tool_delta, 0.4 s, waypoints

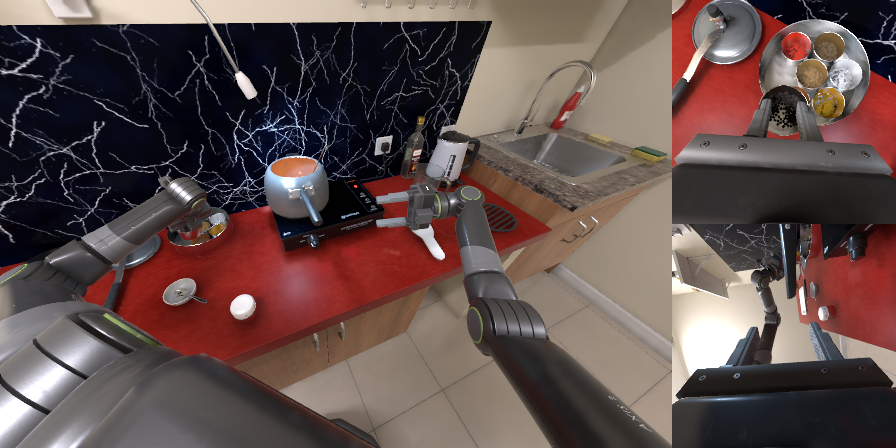R 116 366 437, -99 12 -4, 12 99 -3, 65. L -464 489 510, -49 82 30, 64 10 76, 33. Camera 1417, 0 68 73, 100 0 0

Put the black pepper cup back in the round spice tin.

R500500500 L552485559501491486512
